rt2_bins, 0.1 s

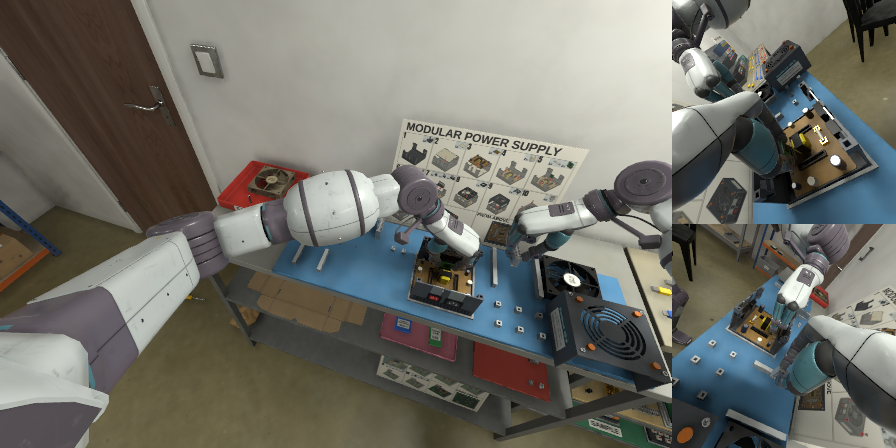R 644 -304 954, 0 1 -100, 8 100 1, 0, tips 22 45 153, 24 75 155, 9 56 79. L 607 -150 909, 12 -8 -99, 8 99 -7, 12, tips 21 -35 153, 23 -79 155, 9 -55 83. Base. Head 14 48. Camera 140 20 1517, 64 16 -75, 25 -97 0

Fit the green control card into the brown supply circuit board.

0 128 128 128 128 128 128 255 128 128 128 128 128 128 128 128 128 128 128 130 128 128 128 255 128 128 128 128 128 128 128 128 128 128 128 128 128 128
